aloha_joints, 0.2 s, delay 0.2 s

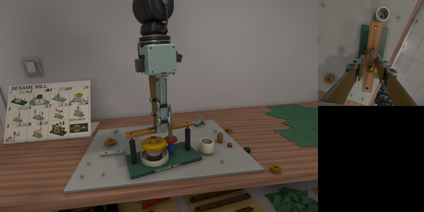R joints 58 32 113 0 35 18, 391 -587 151, 0 0 -100, -97 -23 0, 35. Torso joints 160. Base. Camera -128 -547 372, 95 -7 -30, -10 -99 -6
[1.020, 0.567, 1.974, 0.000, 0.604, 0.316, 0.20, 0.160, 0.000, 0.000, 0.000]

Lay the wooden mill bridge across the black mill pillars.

[1.024, 0.571, 1.975, 0.015, 0.599, 0.299, 0.18, 0.160, 0.000, 0.000, 0.000]
